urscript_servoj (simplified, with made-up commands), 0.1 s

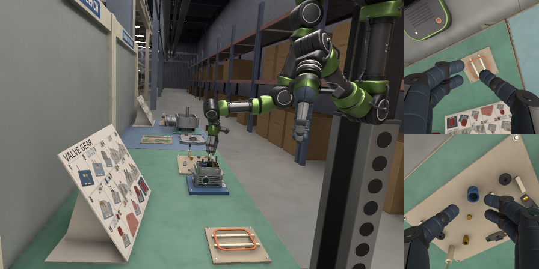R joints 5 5 79 -37 -100 -67, 450 -320 89, 0 0 -100, 49 87 0, 34, tips 0 -26 146, 12 25 147, -12 25 147. L joints 22 -13 136 -23 -90 -149, 359 381 320, 0 0 -100, 50 87 0, 20, tips 0 19 145, 12 -18 146, -12 -18 147. Torso joints 838. Base. Camera 697 1004 437, -14 -97 -19, -99 13 6
right: servoj([0.0923, 0.0833, 1.3728, -0.6407, -1.7452, -1.1649])
right: rq_move(187)
right: set_thumb([0.000, -0.026, 0.146])
right: set_index([0.012, 0.025, 0.147])
right: set_middle([-0.012, 0.025, 0.147])
left: servoj([0.3845, -0.2233, 2.3782, -0.4084, -1.5658, -2.6025])
left: rq_move(214)
left: set_thumb([0.000, 0.019, 0.145])
left: set_index([0.012, -0.018, 0.146])
left: set_middle([-0.012, -0.018, 0.147])
set_torso([0.838])
set_base([0.000, 0.000, 0.0000])

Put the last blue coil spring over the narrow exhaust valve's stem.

right: servoj([0.0925, 0.0867, 1.3524, -0.6373, -1.7328, -1.1554])
right: set_index([0.012, 0.025, 0.146])
left: rq_move(215)
left: set_thumb([0.000, 0.019, 0.146])
